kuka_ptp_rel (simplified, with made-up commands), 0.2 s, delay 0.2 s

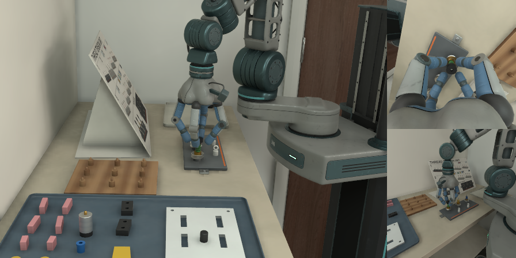R joints 29 -56 -8 137 1 51 59, 424 32 73, 0 -1 -100, 85 -53 1, 34, tips 0 -27 157, 27 0 158, 0 26 158, -27 0 157. Torso joints 549. Base. Camera 872 1170 504, -34 -89 -32, -94 34 4

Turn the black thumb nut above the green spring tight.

PTP_REL {A1 1.78, A2 -2.43, A3 0.85, A4 -0.89, A5 0.12, A6 -0.11, A7 -22.35}
GRIP(34.6)
